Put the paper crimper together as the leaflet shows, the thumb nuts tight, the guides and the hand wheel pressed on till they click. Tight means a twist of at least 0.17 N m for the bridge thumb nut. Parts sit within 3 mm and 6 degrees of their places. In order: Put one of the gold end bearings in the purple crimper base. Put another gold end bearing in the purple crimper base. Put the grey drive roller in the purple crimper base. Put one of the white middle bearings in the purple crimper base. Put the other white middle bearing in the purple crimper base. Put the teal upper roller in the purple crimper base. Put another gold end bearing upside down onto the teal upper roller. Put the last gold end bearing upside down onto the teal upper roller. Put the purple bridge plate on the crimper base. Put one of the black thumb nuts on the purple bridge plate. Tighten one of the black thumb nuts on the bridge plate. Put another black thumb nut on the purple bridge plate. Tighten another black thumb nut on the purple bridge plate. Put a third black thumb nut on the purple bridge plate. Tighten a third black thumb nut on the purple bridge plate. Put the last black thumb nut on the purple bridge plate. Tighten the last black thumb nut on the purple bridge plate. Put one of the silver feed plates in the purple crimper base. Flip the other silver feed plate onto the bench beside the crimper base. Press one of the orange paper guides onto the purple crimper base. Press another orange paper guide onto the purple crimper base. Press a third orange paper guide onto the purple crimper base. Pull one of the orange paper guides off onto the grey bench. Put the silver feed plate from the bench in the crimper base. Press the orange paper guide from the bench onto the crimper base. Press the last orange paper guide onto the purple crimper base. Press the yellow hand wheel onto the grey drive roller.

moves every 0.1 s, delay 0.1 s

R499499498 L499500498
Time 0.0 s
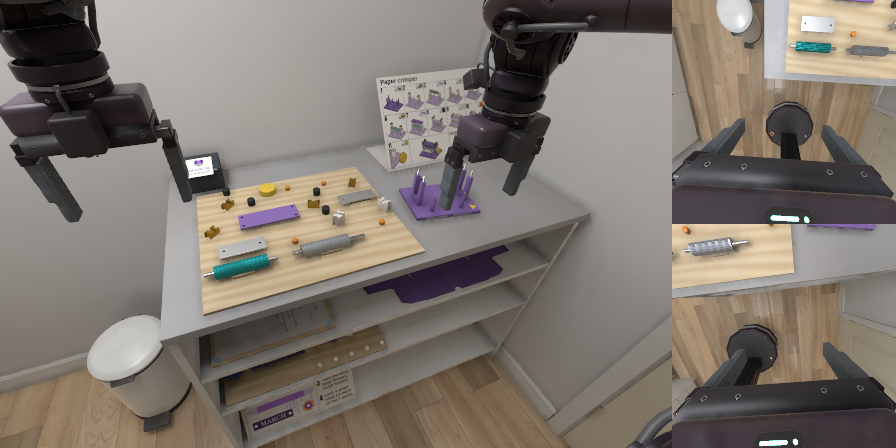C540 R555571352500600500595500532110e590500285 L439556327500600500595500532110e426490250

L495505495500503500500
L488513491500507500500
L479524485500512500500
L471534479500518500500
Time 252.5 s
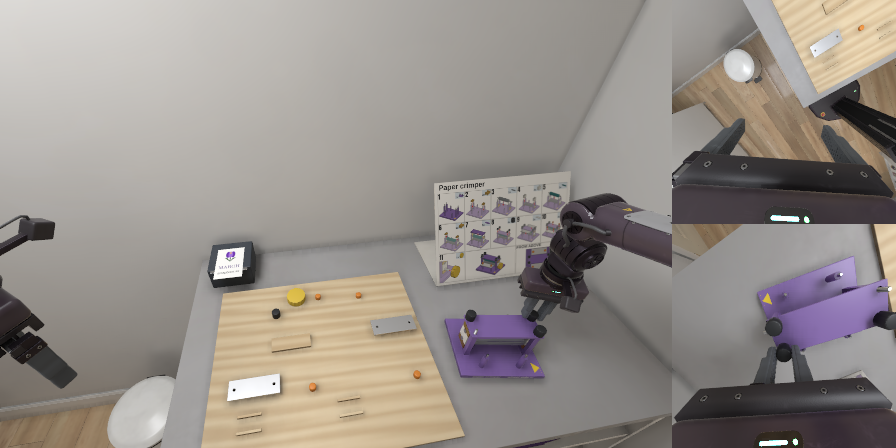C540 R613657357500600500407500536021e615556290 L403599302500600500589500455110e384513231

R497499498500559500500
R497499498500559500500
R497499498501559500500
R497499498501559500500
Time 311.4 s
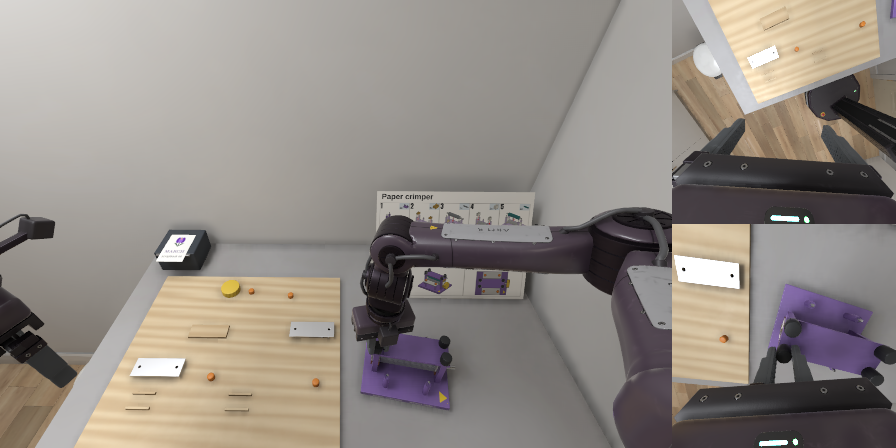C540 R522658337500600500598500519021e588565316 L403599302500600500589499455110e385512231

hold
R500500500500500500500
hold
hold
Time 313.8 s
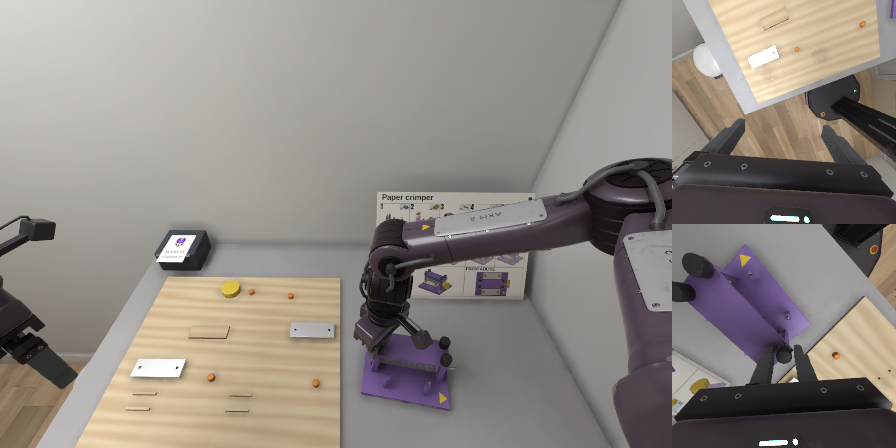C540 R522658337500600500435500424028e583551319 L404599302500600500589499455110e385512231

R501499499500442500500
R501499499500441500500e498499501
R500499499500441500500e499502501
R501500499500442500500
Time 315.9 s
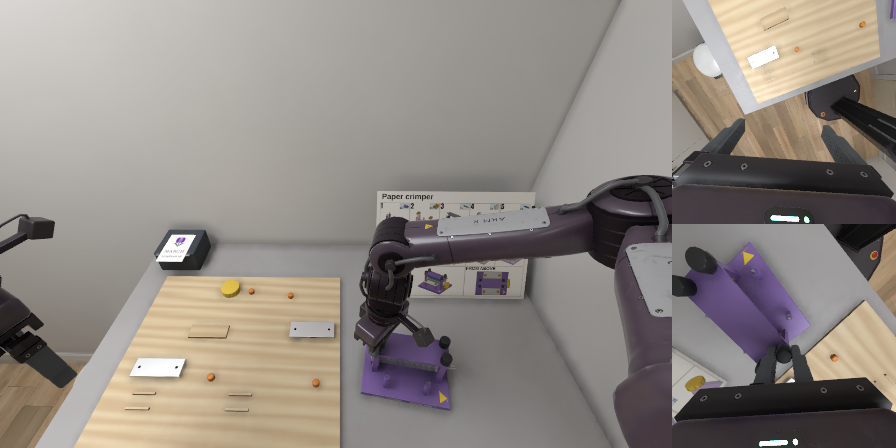C540 R522658337500600500423500436021e585556318 L404599302500600500589499455110e385512231

R500499499500558500500
R500499499500558500500e499506500
R500499499500559500500
R500499499500559500500
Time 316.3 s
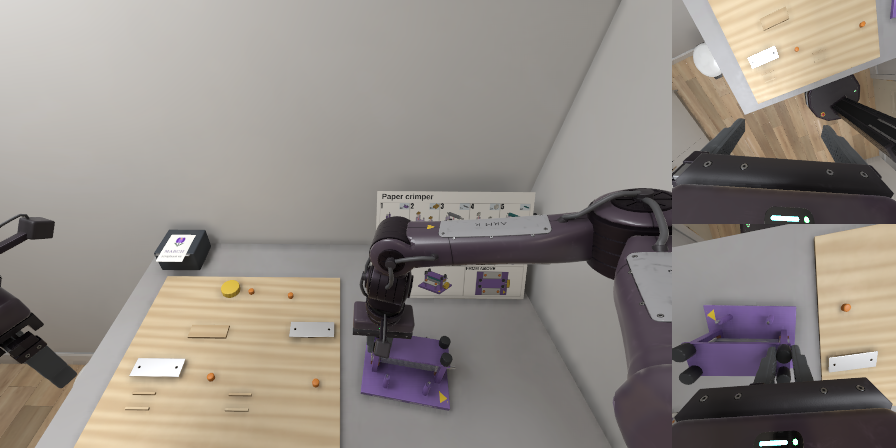C540 R522658337500600500402500519021e587560317 L404599302500600500589499455110e385512231

R500499499500558500500
R500499499500558500500e499505500
R500499499500558500500
R500499499500559500500
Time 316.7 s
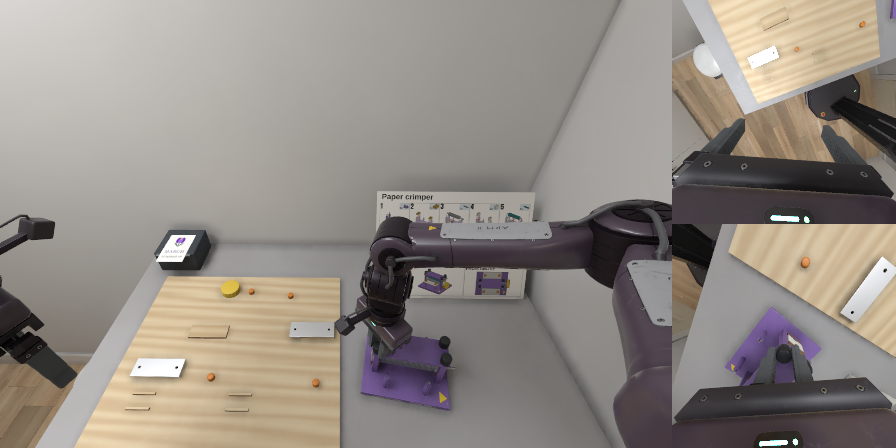C540 R522658337500600500453500588021e588563316 L404599302500600500589499455110e385512231

R499499499500559500500
R500499499500559500500e498502501
R501499499500560500500e498496502
R501500499500558500500
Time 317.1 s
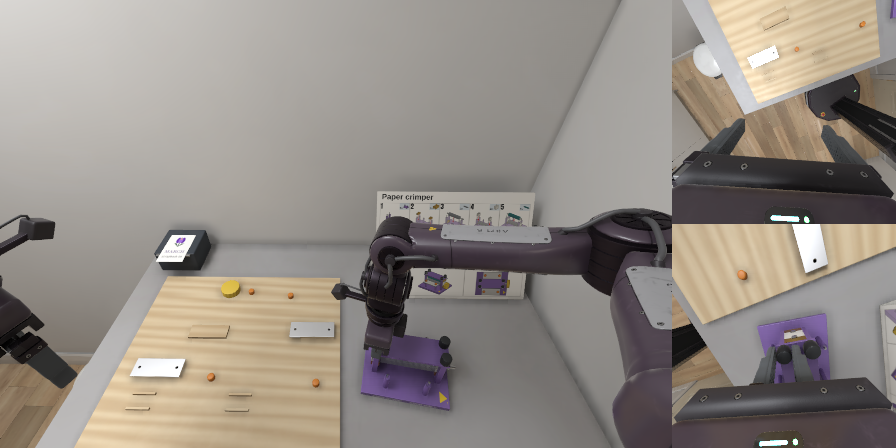C540 R522658337500600500538500592022e588565316 L404599302500600500589499455110e385512231

R500500499500551500500
R501500498500543500500e499503500
R500500498500530500500
R500500498500520500500
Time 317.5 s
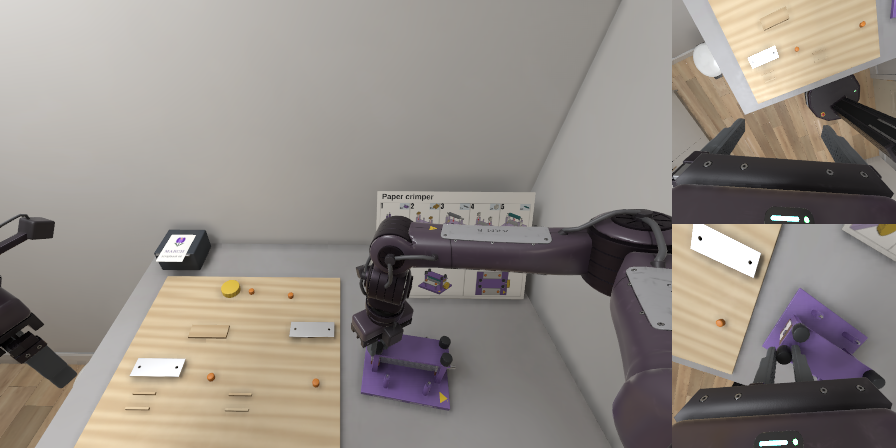C540 R522658337500600500591500540022e588566316 L404599302500600500589499455110e385512231

R500500499500513500500
R500499499500508500500
R500499499500504500500
hold
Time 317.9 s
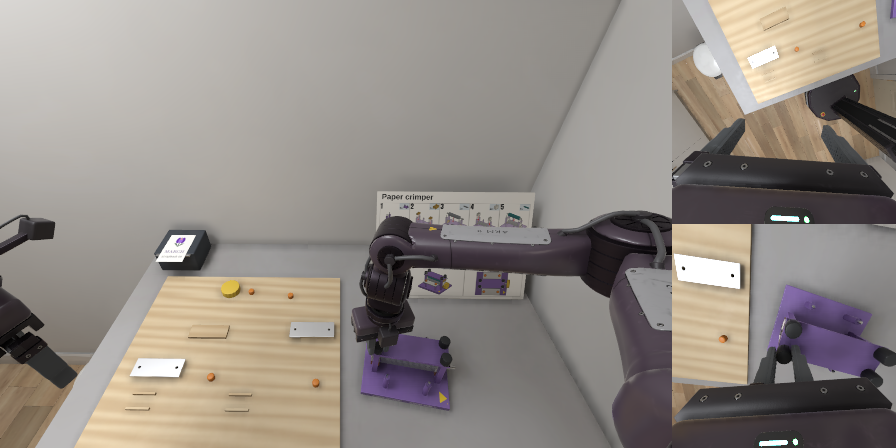C540 R522658337500600500598500520021e588566316 L404599302500600500589499455110e385512231

hold
R500499499500509500500
R500499499500518500500
R500499499500518500500
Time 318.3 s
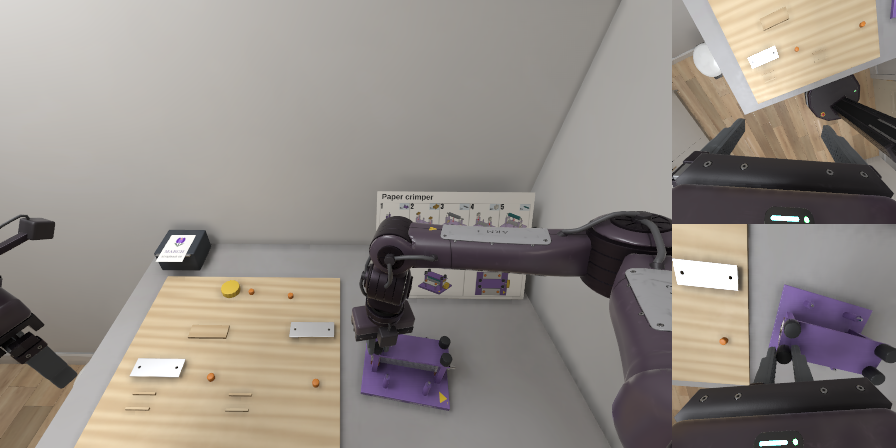C540 R522658337500600500599500513021e588567316 L404599302500600500589499455110e385512231

R500499498500513501500
R500499498500508501500
hold
hold
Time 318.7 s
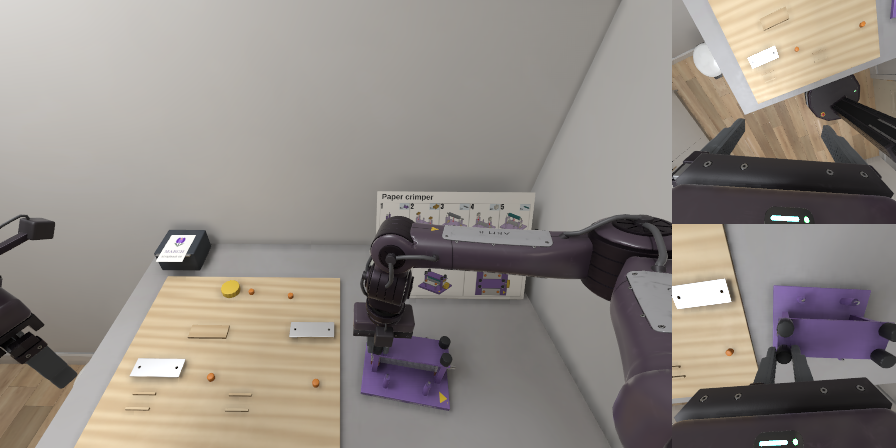C540 R522658337500600500600500495021e589567315 L404599302500600500589499455110e385512231

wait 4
R499499498
hold
hold
R499499498500501500510
R499499498500501500507
hold
hold
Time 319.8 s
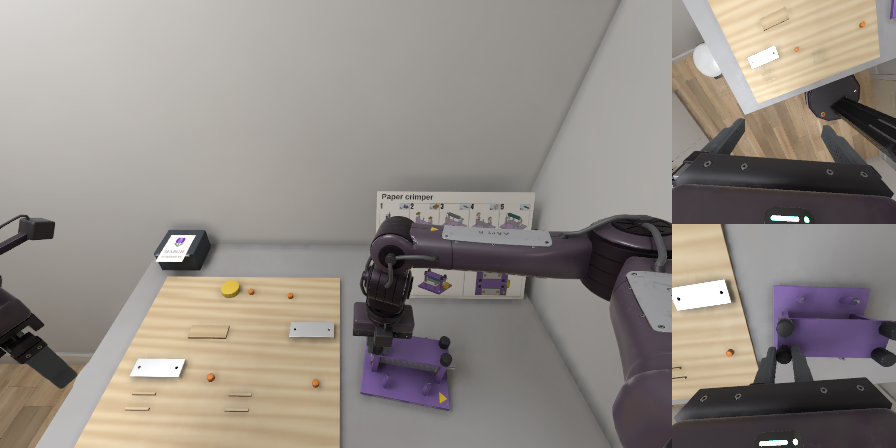C540 R522658337500600500600500494021e588567315 L404599302500600500589499455110e385512231

hold
R501500499
R501493500500499500500
R501481500500498500500e500484503
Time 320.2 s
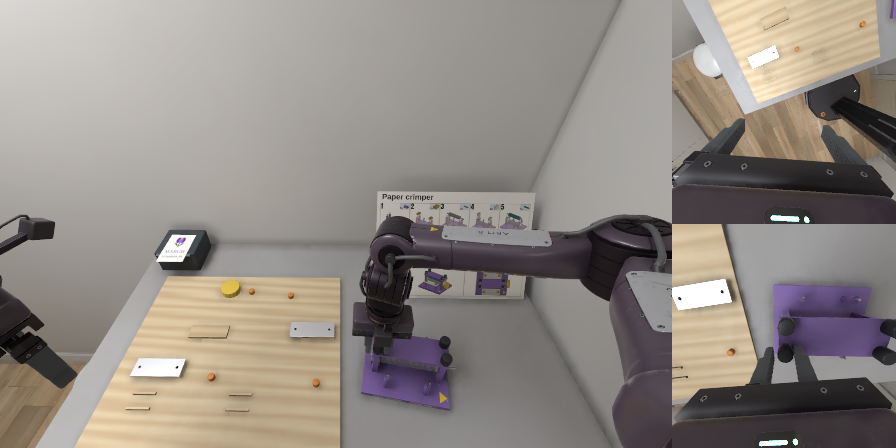C540 R522658337500600500600500493028e589568315 L404599302501600500589499455110e385512231

R500478499501490500500e498474505
R500486499501478500500e497480504
R501494498500470500500e496489503
R501497498499467500500
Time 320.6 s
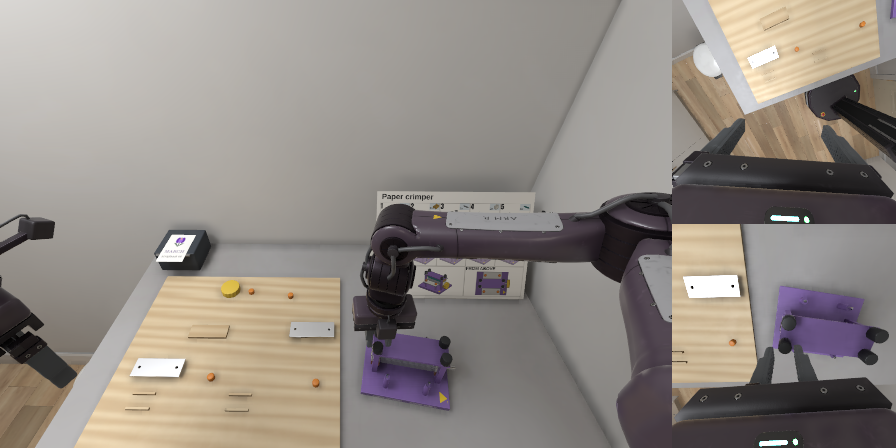C540 R522651337500600501599500511028e589559316 L404599302500600500589499455110e385512231

R500497499500466500500
R500497500500467500500e494488504
R500494499500468500500
R501489499501470500500
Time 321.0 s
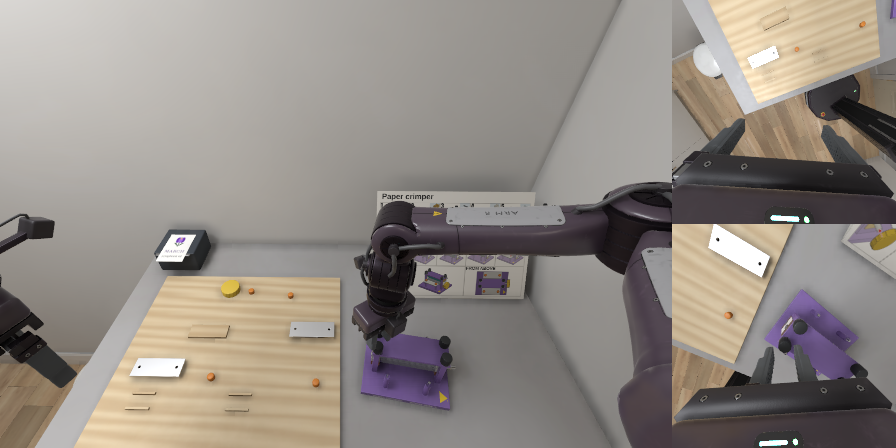C540 R522650337500600499582501558028e588556317 L404599302500600500589499455110e385512231

R491488505500473500510e487490506
R471489519500476500500e465485516
R457498529500478500518e449487520
R454513531500479499500e443498519
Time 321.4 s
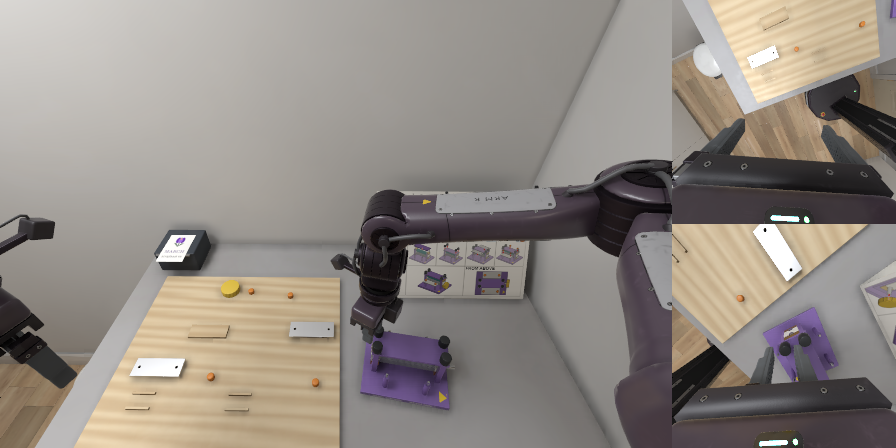C540 R516645341499600500551501586033e581550320 L403599302500600500589500455110e384512231

R456525530501479499505e440511514
R458533527501479500500e441516509 Le500501502
R463538524500481501505e442524504
R466538522500483501500e441526498
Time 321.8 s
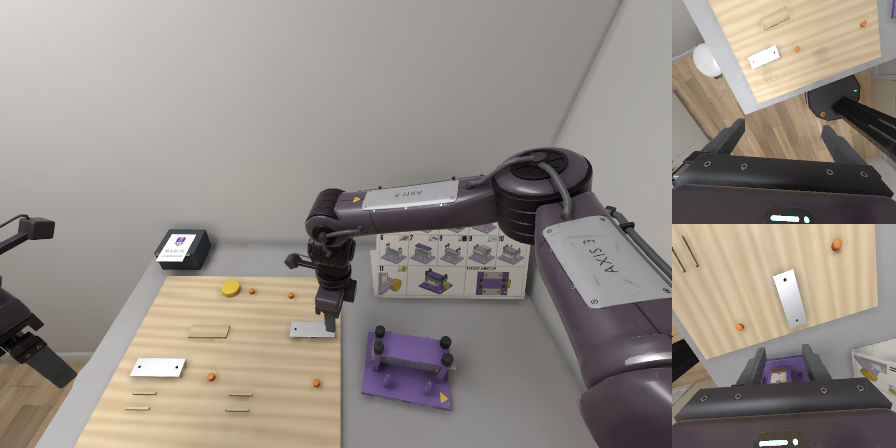C540 R497655354501600499520500598051e557553326 L404599302501600499589499455110e386512230

R476539516501487501500
R489534507
R499524501501499500500
R503511499
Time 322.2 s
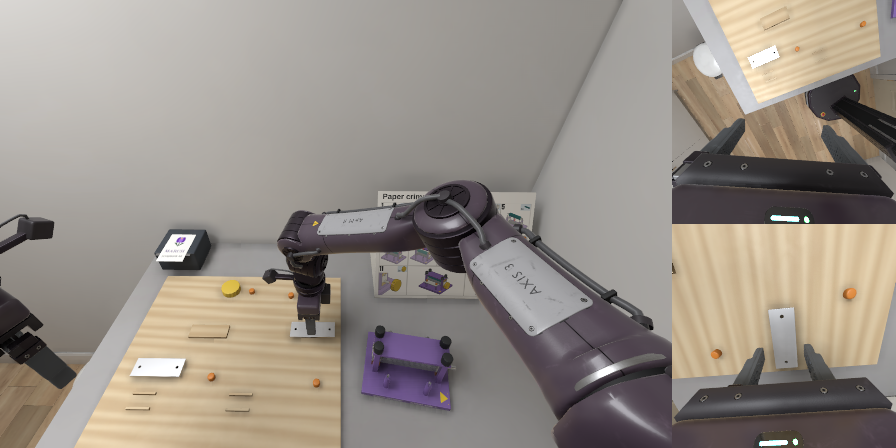C540 R486671362500600499502501600056e538563324 L404599302501600500589499455110e386512230

hold
hold
hold
hold
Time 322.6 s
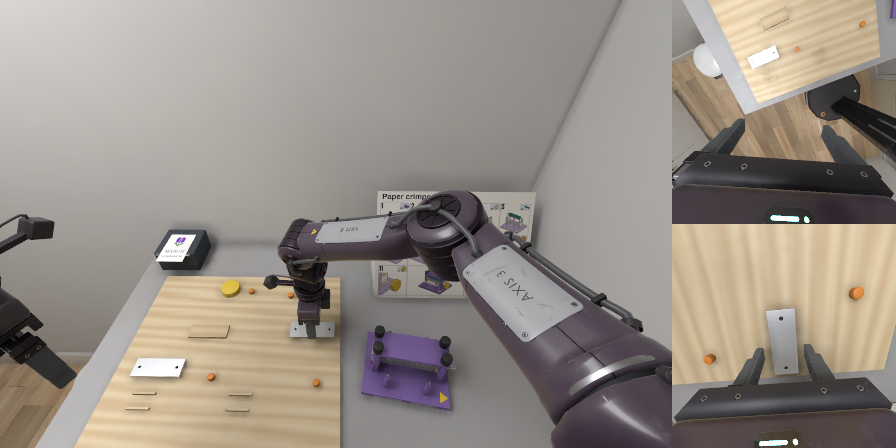C540 R486674362500600500502500600056e537565324 L404599302500600500589499455110e385512230

hold
R503500499
hold
hold
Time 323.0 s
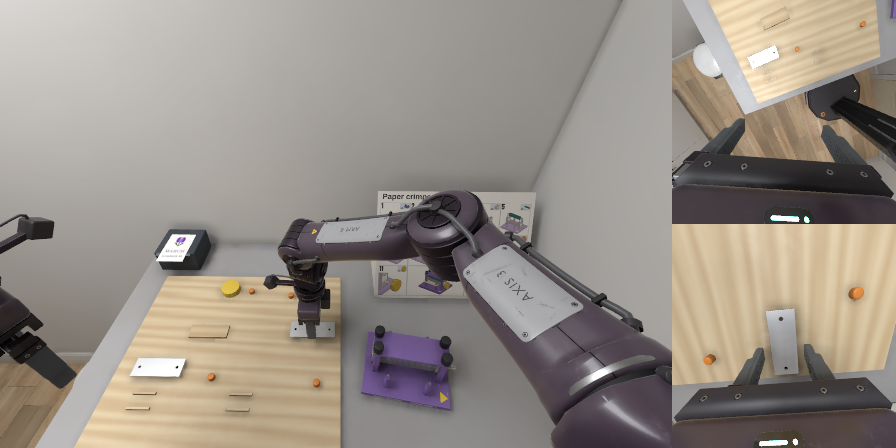C540 R486674362500600500502500600056e537565324 L404599302501600500589499455110e385512230

hold
hold
R500505499500500501500
R499511499500499501500
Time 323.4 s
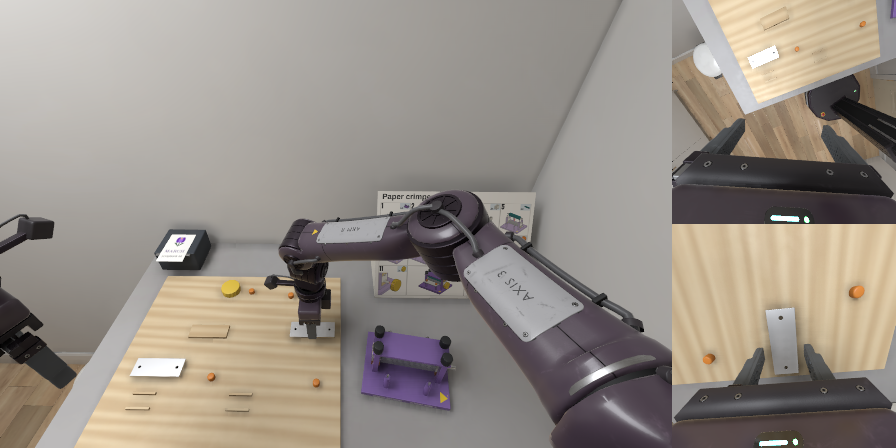C540 R486675362500600500502500600056e537565324 L404599302501600500589499455110e385512230

R500514498
R501512498
hold
R502501499
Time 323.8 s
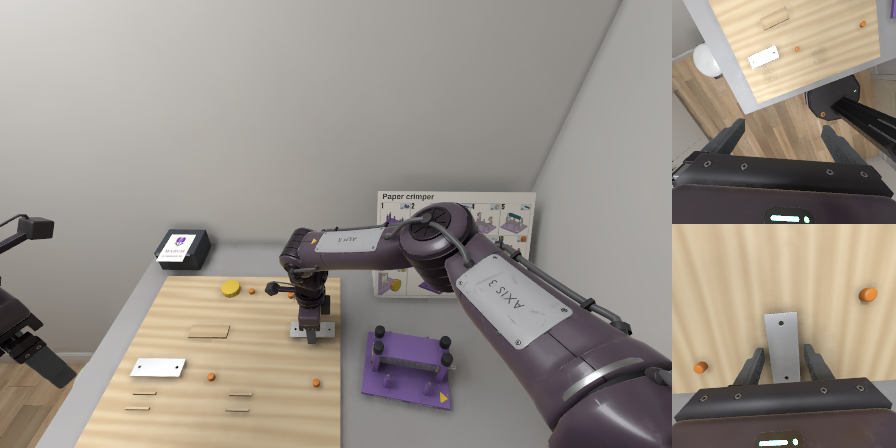C540 R485680362500600500501500600056e535569323 L404599302501600500589499455110e385512230

hold
R502499499500500500480
hold
R501499499
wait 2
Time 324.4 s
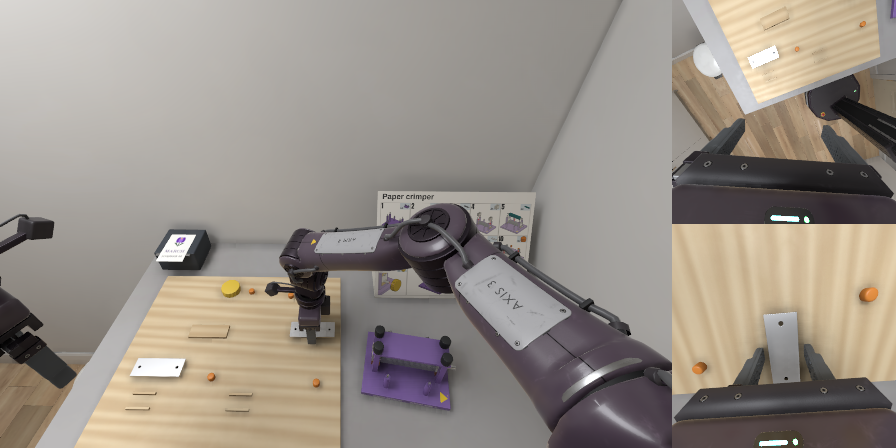C540 R485680362500600500501500600049e535570323 L404599302501600500589499455110e385512230

hold
hold
hold
R502484499
R505468498
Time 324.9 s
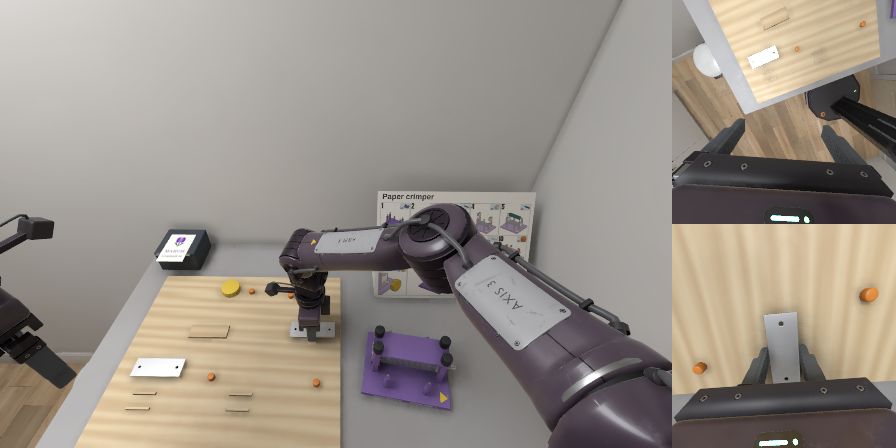C540 R485680362500600500501500600041e535570322 L404599302501600500589499455110e385512230

R515457495497501501500
R529453492493503501500e532469507
R542457489490504501500
R551465486487504501500
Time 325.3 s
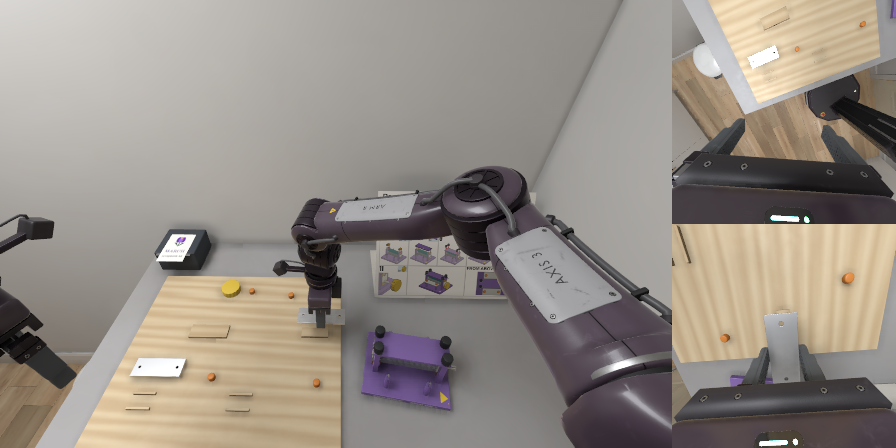C540 R494661360499600494504506600041e547558326 L404599302501600500589499455110e385512230

R556470485486505501500
R557472485485506501500
R558477485485505502500
R559484484486505502500
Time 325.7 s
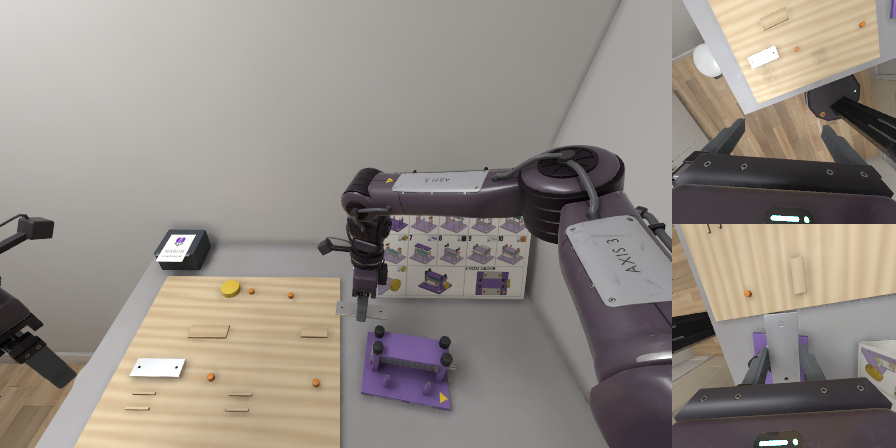C540 R517649354495596474511526596041e567550324 L404599302501600500589499455110e385512230

R558495484486505502500e524497493
R553506485487505502500e511498495
R533518491492503501500e498505500
R512523497
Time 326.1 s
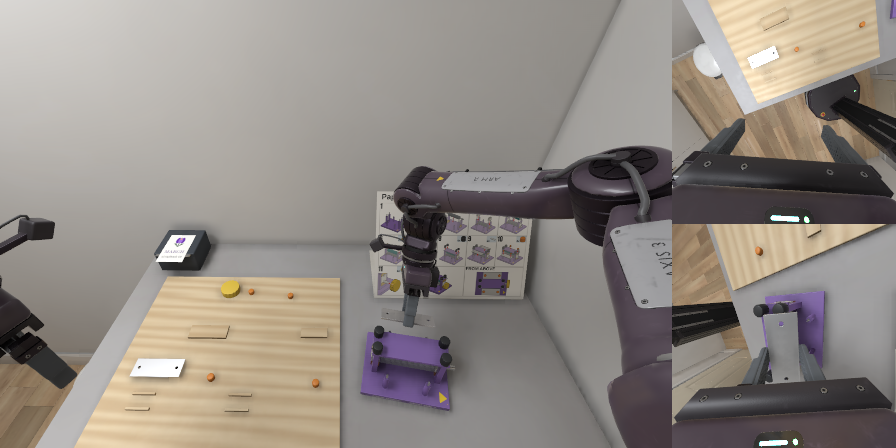C540 R540648348490590457516544588041e579548321 L403599302500600500589499455110e384512231

R501516498
hold
R500499498500500500500
hold
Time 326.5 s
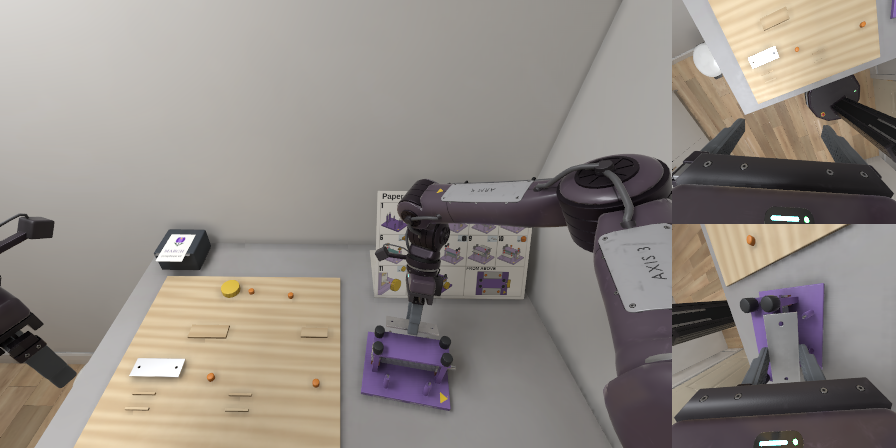C540 R541654348490589456516545588041e578552321 L404599302501600500589499455110e385512230

hold
hold
hold
R499499499
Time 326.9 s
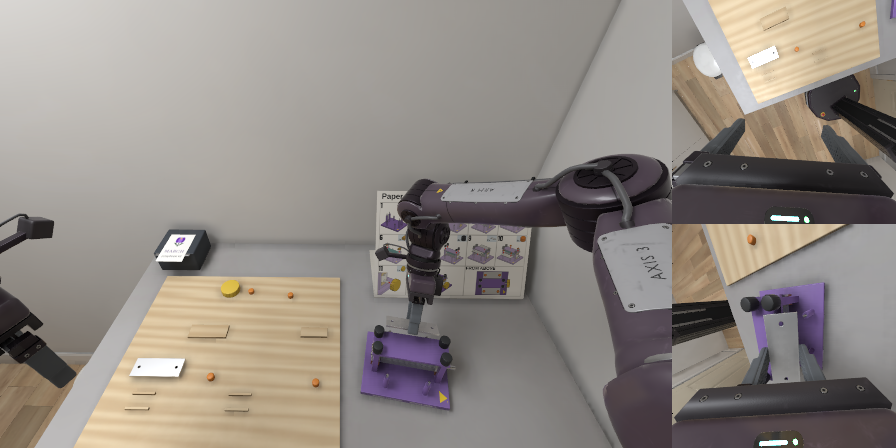C540 R541654348490589455516546587041e578552321 L404599302500600500589499455110e385512231

R498499499
hold
hold
hold
hold
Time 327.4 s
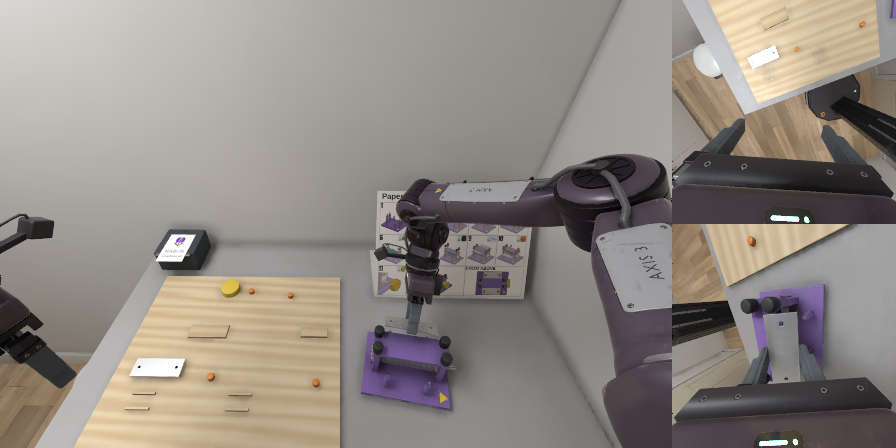C540 R541654348490589455516546587041e578552321 L404599302500600500589499455110e385512230

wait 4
R502506504
R504513510
R504518512500499499500
R504520510501499499500
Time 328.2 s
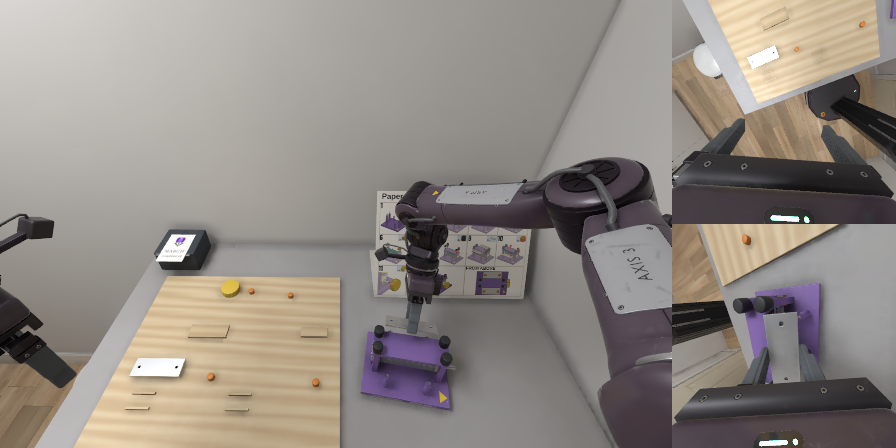C540 R542657351490589455516546587041e574554323 L404599302500600500589499455110e385512231

R502518502
R500514494
R500509493
R500504494
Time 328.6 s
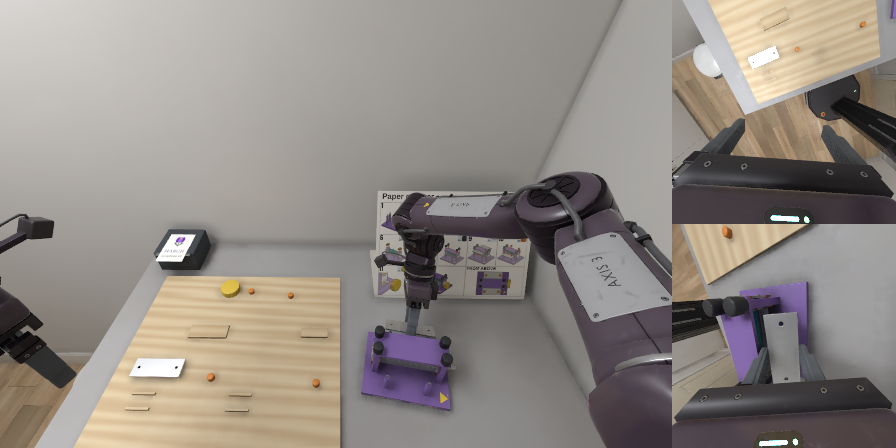C540 R543665352491589455516545588041e570559323 L404599302500600500589499455110e385512230

R500502496
R500503497
R500503498
R500502498
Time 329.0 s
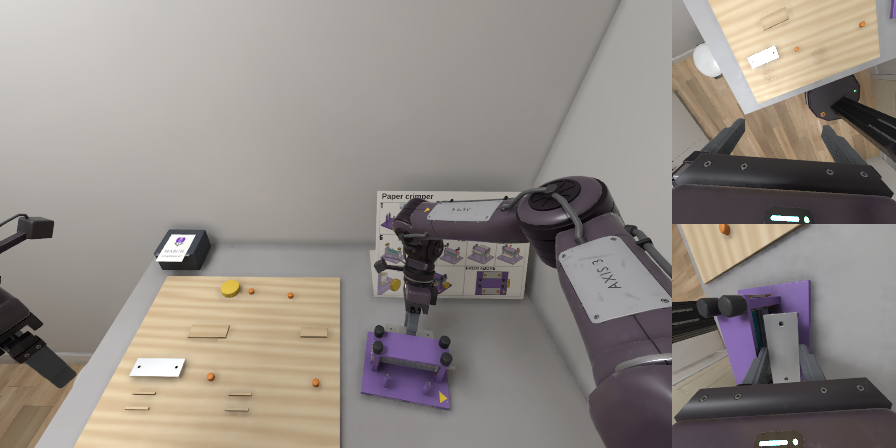C540 R543667351491589456516545588041e571560323 L404599302500600500589499455110e385512231

hold
hold
R500499498
hold
hold
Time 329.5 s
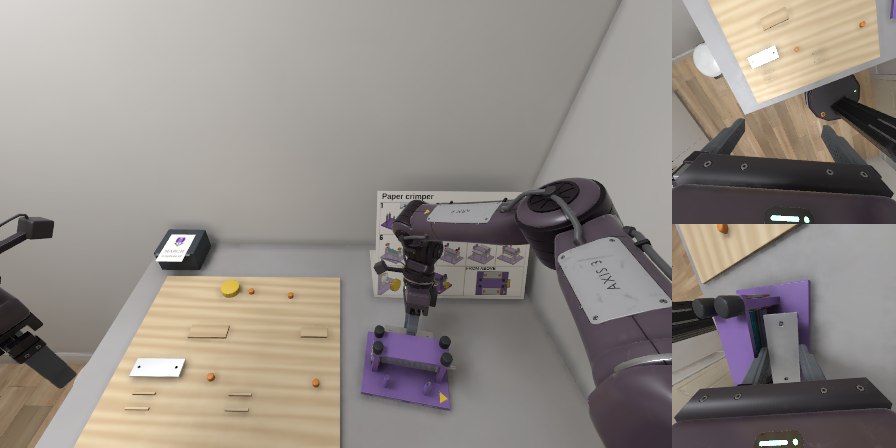C540 R542668351491589456516545588041e571561323 L404599302500600500589499455110e385512230

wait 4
R500499497500500500510
R500499497500500500504
hold
hold
hold
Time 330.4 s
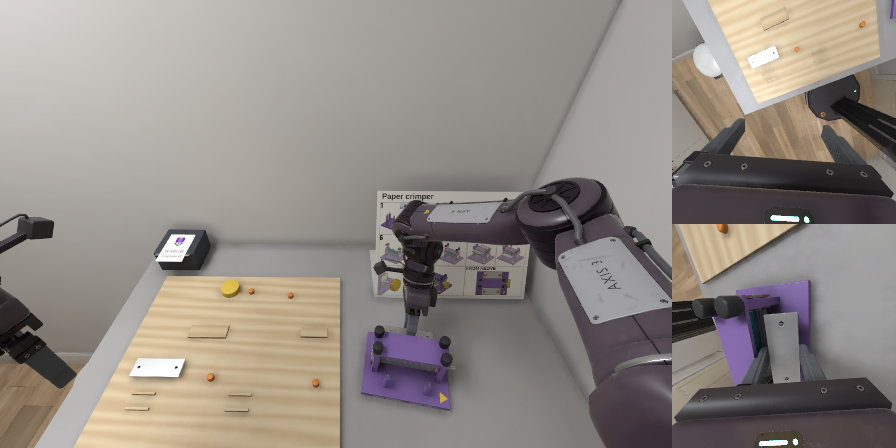C540 R542668351491589456516545588045e571561323 L404599302500600500589499455110e385512230

hold
hold
hold
R501494501
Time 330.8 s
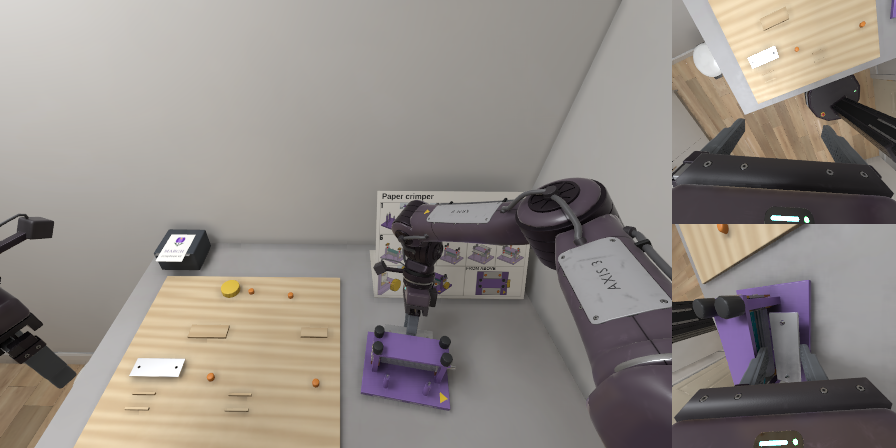C540 R542668351491589456516545588045e571561323 L404599302500600500589499455110e385512230

R502484506
R502472508
R501464504
R501463501
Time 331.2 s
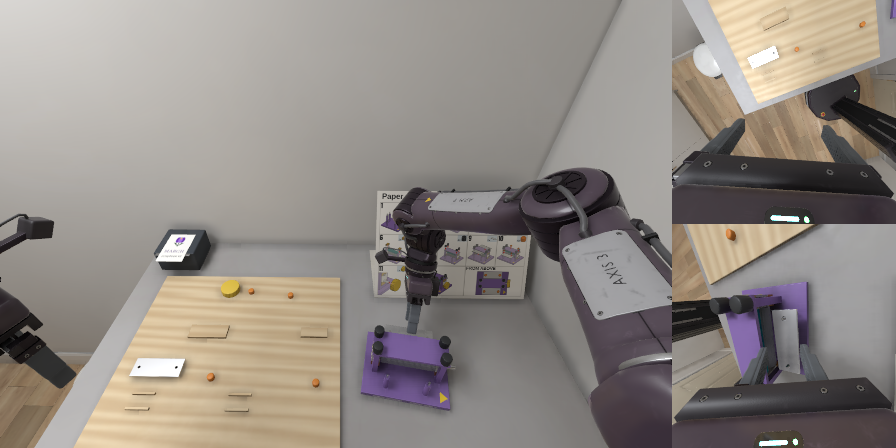C540 R543660354491589456516545588045e571557323 L404599302500600500589499455110e385512230

R501468499
R500478498e497487500
R500490498
hold
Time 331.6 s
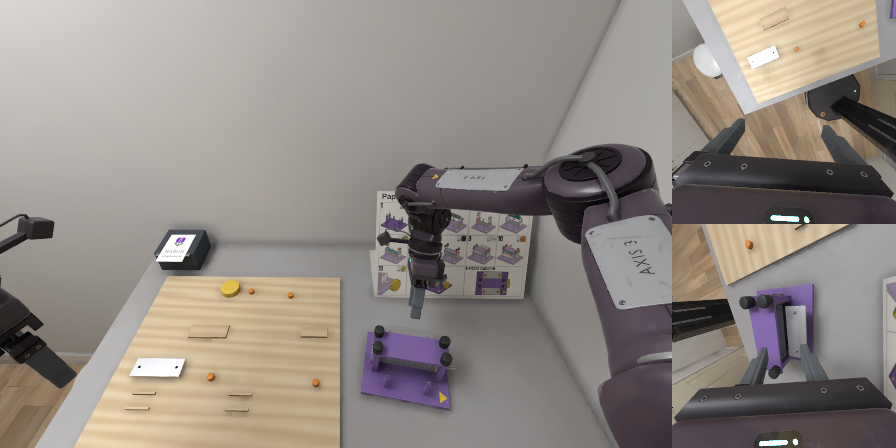C540 R543648354491589456516545588045e574549323 L404599302500600500589499455110e385512231

hold
hold
R501499498
B503506507
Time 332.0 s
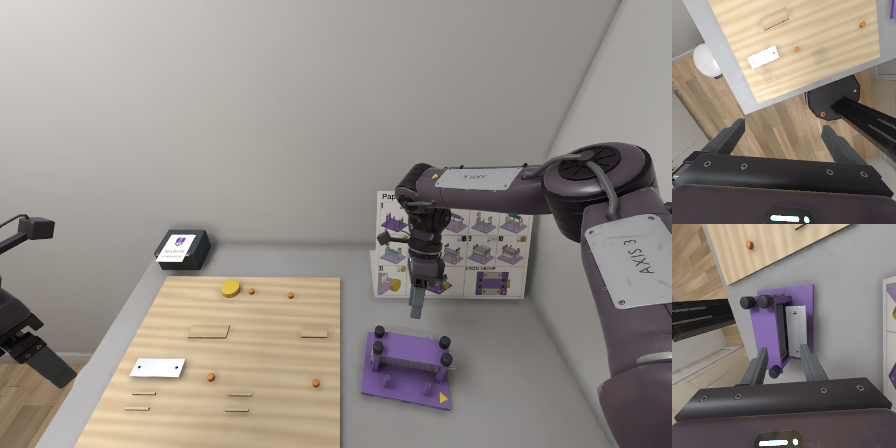C540 R543648354491589456516545588045e573549322 L404599302500600500589499455110e385512230

B507516519
B511528533
B515538546
B518547556
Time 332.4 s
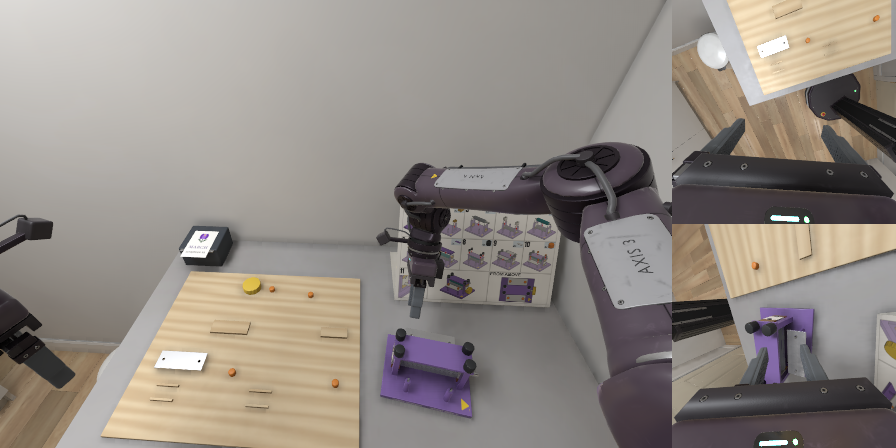C540 R541649354490589456515545588045e574549321 L402598302500600500589500455110e384512232

B520554563
R500498497 B521558568
B521559570
B521558570
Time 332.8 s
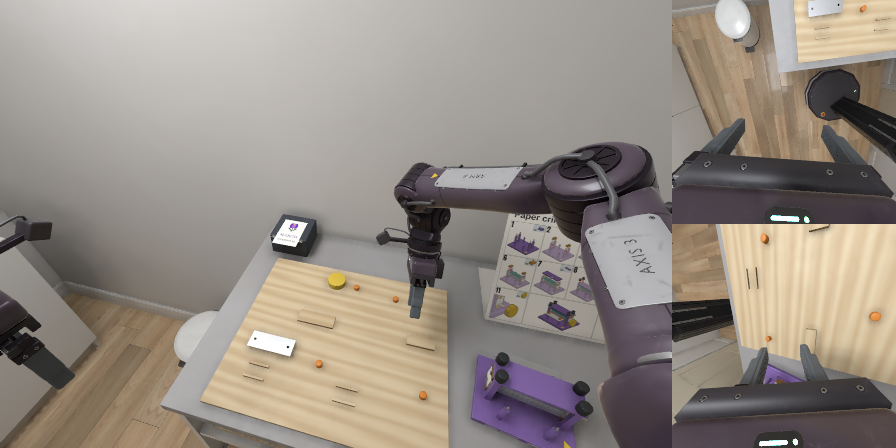C540 R543648354491589456516545588045e580549319 L403599301501600499589499455110e389512232

B520555566
B518550559
B516542550
B513533539
